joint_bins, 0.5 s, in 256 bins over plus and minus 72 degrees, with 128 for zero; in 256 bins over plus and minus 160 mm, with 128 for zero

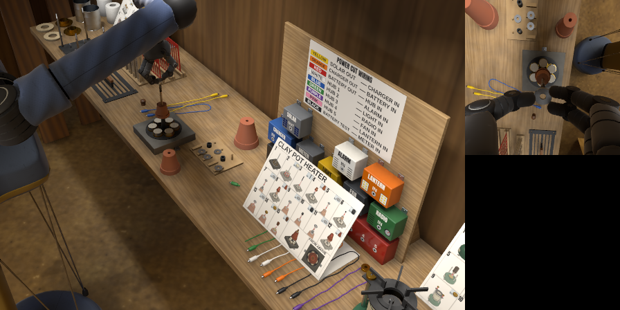R joints 110 4 -111 93 -70 18 -1, 735 154 281, 0 0 -100, -100 1 0, 20, tips 0 -23 159, 15 20 160, -15 20 160. Torso joints 873. Base. Camera -129 -1568 1439, 45 63 -63, 82 -57 1

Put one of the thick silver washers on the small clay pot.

126 128 127 128 129 126 128 10 128 128 128 128 128 128 128 128 128 128 128 128 128
